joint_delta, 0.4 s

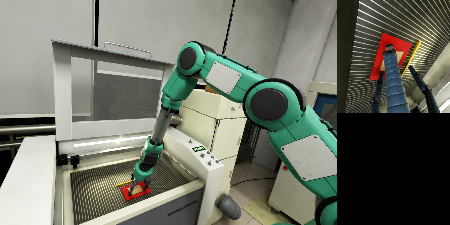R joints -11 47 13 102 30 -5 -174, 790 129 28, 37 3 -93, 41 89 19, 99. Torso joints 256. Camera 61 487 710, 79 -57 -23, -55 -82 13

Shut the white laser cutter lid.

R500507438548511503490500
